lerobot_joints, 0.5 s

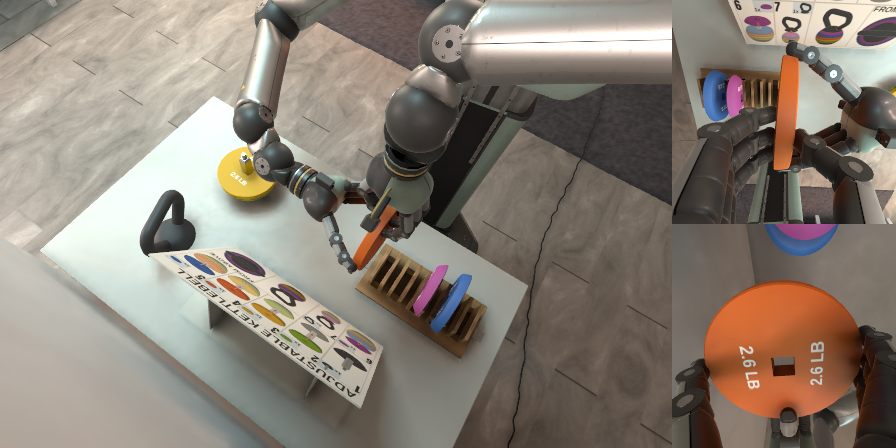R joints -1 48 -12 111 -47 34 -57, 449 -115 271, 20 98 -1, -98 20 0, 126, tips 0 -81 141, 23 76 145, 0 80 143, -23 77 145. L joints 122 -7 -109 92 -67 31 -92, 451 -108 338, 0 1 -100, -20 -98 -1, 12, tips 0 15 144, 23 -14 147, 0 -14 146, -23 -14 146. Torso joints 818. Base. Camera 761 -92 899, -42 -13 -90, -41 91 6
{"right_j1.pos": -1.1, "right_j2.pos": 48.4, "right_j3.pos": -12.4, "right_j4.pos": 110.6, "right_j5.pos": -46.5, "right_j6.pos": 34.2, "right_j7.pos": -57.1, "right_grip.pos": 100, "right_thumb_x.pos": 0.0, "right_thumb_y.pos": -81.5, "right_thumb_z.pos": 141.4, "right_index_x.pos": 23.0, "right_index_y.pos": 76.3, "right_index_z.pos": 145.2, "right_middle_x.pos": 0.0, "right_middle_y.pos": 79.5, "right_middle_z.pos": 143.3, "right_ring_x.pos": -23.0, "right_ring_y.pos": 76.6, "right_ring_z.pos": 145.0, "left_j1.pos": 121.7, "left_j2.pos": -7.0, "left_j3.pos": -109.0, "left_j4.pos": 91.6, "left_j5.pos": -66.6, "left_j6.pos": 30.6, "left_j7.pos": -91.8, "left_grip.pos": 9, "left_thumb_x.pos": 0.0, "left_thumb_y.pos": 15.3, "left_thumb_z.pos": 144.0, "left_index_x.pos": 23.0, "left_index_y.pos": -13.9, "left_index_z.pos": 146.6, "left_middle_x.pos": 0.0, "left_middle_y.pos": -14.1, "left_middle_z.pos": 146.3, "left_ring_x.pos": -23.0, "left_ring_y.pos": -14.3, "left_ring_z.pos": 146.2, "t1.pos": 817.5, "forward.pos": 0.0, "left.pos": 0.0, "turn_left.pos": 0.0}

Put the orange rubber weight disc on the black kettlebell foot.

{"right_j1.pos": -1.2, "right_j2.pos": 48.4, "right_j3.pos": -12.4, "right_j4.pos": 110.7, "right_j5.pos": -46.4, "right_j6.pos": 34.1, "right_j7.pos": -57.1, "right_grip.pos": 100, "right_thumb_x.pos": 0.0, "right_thumb_y.pos": -40.2, "right_thumb_z.pos": 150.9, "right_index_x.pos": 23.0, "right_index_y.pos": 53.5, "right_index_z.pos": 151.5, "right_middle_x.pos": 0.0, "right_middle_y.pos": 54.9, "right_middle_z.pos": 150.9, "right_ring_x.pos": -23.0, "right_ring_y.pos": 53.0, "right_ring_z.pos": 151.4, "left_j1.pos": 121.7, "left_j2.pos": -6.9, "left_j3.pos": -108.9, "left_j4.pos": 91.8, "left_j5.pos": -66.6, "left_j6.pos": 30.6, "left_j7.pos": -91.7, "left_grip.pos": 0, "left_thumb_x.pos": 0.0, "left_thumb_y.pos": 16.3, "left_thumb_z.pos": 144.0, "left_index_x.pos": 23.0, "left_index_y.pos": -15.0, "left_index_z.pos": 146.7, "left_middle_x.pos": 0.0, "left_middle_y.pos": -15.2, "left_middle_z.pos": 146.3, "left_ring_x.pos": -23.0, "left_ring_y.pos": -15.3, "left_ring_z.pos": 146.2, "t1.pos": 817.9, "forward.pos": 0.0, "left.pos": -0.1, "turn_left.pos": 0.0}
